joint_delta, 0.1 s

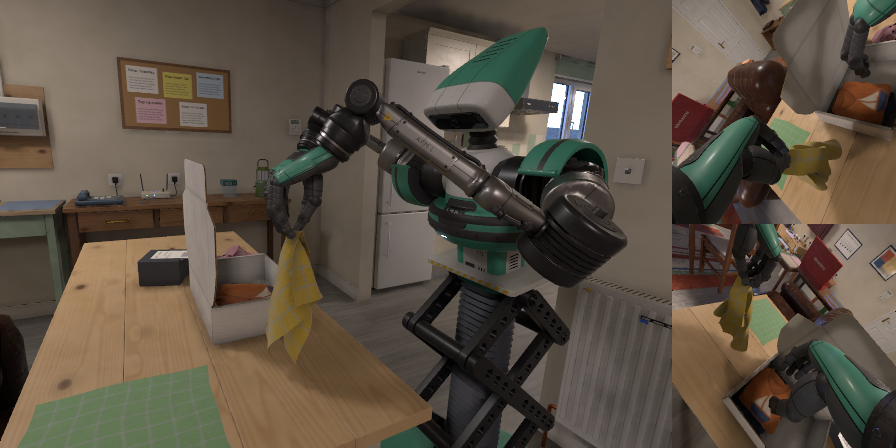R joints 145 50 -120 118 91 -56 47, 496 -110 1062, 1 0 -100, 93 36 1, 42, tips 15 18 124, 21 75 125, 4 75 125, -13 75 122, -27 77 109. L joints 85 35 -50 95 68 -88 18, 572 92 1071, -1 0 -100, -84 54 1, 0, tips 15 -47 121, 16 -60 126, 3 -56 125, -12 -51 121, -28 -54 109. Torso joints 219. Base. Camera 796 638 1205, -47 -86 -21, -88 47 3

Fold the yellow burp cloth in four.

R489490487495466499569501t500499500i500500500m500501500r500500500l500500500 L486517490521486514540500t504476486i503523491m501509495r500500500l500499500 B500500500
